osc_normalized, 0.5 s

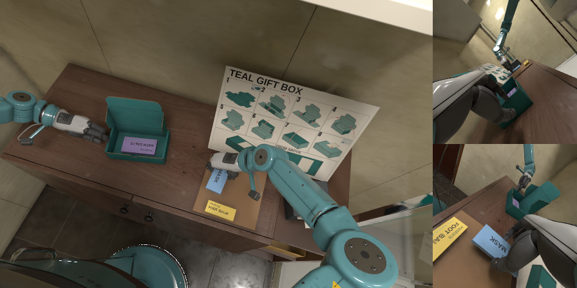R 478 -201 48, 0 0 -100, 13 99 0, 29, tips 15 16 124, 15 75 125, 7 44 64. L 466 188 55, 8 -51 -85, -12 85 -52, 13, tips 15 -27 125, 15 -66 126, 7 -43 74. Base. Camera 211 -199 797, 43 5 -90, 28 -96 8

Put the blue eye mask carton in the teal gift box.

[-0.036, 0.291, 0.286, 0.024, -0.039, -0.375, 0.71, 0.000, 0.000, 0.000, 0.000, 0.000, 0.000, 0.000, 0.000, 0.000, 0.000, 0.000, 0.000, 0.000, 0.000, 0.000, 1.00, 0.000, 0.000, 0.000, 0.007, 0.007, 0.001, 0.000, 0.000, 0.000, 0.000, 0.000, 0.000]
